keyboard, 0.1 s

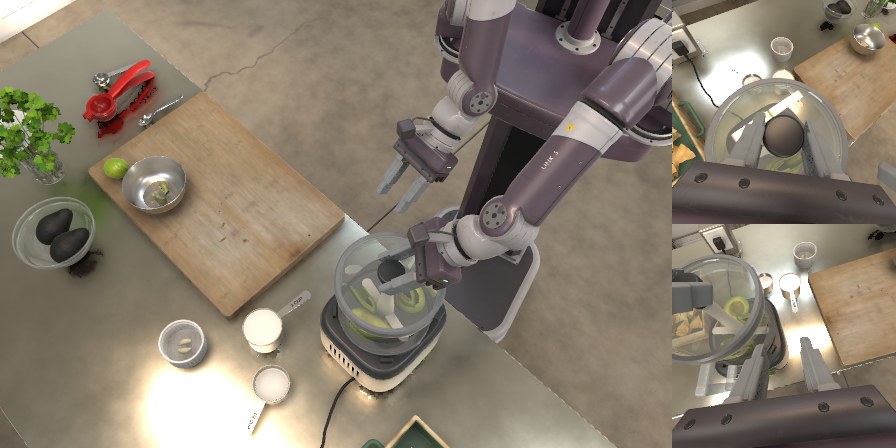R 97 897 556, -52 75 -42, -62 1 79, 39. L 82 881 401, -68 73 0, 1 1 100, 45. Base. Camera 1189, 0 87 49, 100 1 0

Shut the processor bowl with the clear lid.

L> e3 x10
